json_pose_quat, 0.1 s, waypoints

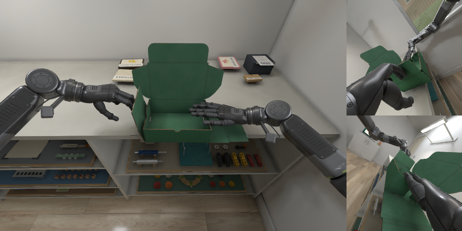R 536 -142 822, 11 51 -85, 23 82 53, 29, tips 55 104 75, 27 143 97, 5 151 105, -18 145 97, -39 124 84. L 530 167 911, 9 -43 -90, -18 88 -44, 57, tips 15 -10 124, 24 -82 125, 6 -82 125, -10 -40 66, -22 -39 60. Base. Head 0 36. Camera 156 0 1274, 71 0 -71, 0 -100 0
{"right": {"position": [0.536, -0.142, 0.822], "rotation": [0.021, 0.128, 0.953, 0.273], "gripper": 0.029, "thumb": [0.055, 0.104, 0.075], "index": [0.027, 0.143, 0.097], "middle": [0.005, 0.151, 0.105], "ring": [-0.018, 0.145, 0.097], "little": [-0.039, 0.124, 0.084]}, "left": {"position": [0.530, 0.167, 0.911], "rotation": [0.023, -0.097, 0.969, -0.226], "gripper": 0.057, "thumb": [0.015, -0.010, 0.124], "index": [0.024, -0.082, 0.125], "middle": [0.006, -0.082, 0.125], "ring": [-0.010, -0.040, 0.066], "little": [-0.022, -0.039, 0.060]}, "base": [0.000, 0.000, 0.000], "head": [-0.001, 0.630]}

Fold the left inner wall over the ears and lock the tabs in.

{"right": {"position": [0.532, -0.138, 0.808], "rotation": [0.006, 0.132, 0.956, 0.263], "gripper": 0.032, "thumb": [0.056, 0.101, 0.078], "index": [0.027, 0.144, 0.096], "middle": [0.004, 0.154, 0.102], "little": [-0.040, 0.121, 0.088]}, "left": {"position": [0.535, 0.117, 0.906], "rotation": [0.006, -0.022, 0.959, -0.281], "thumb": [0.015, -0.011, 0.124], "middle": [0.006, -0.084, 0.125], "little": [-0.021, -0.039, 0.060]}, "head": [0.001, 0.629]}
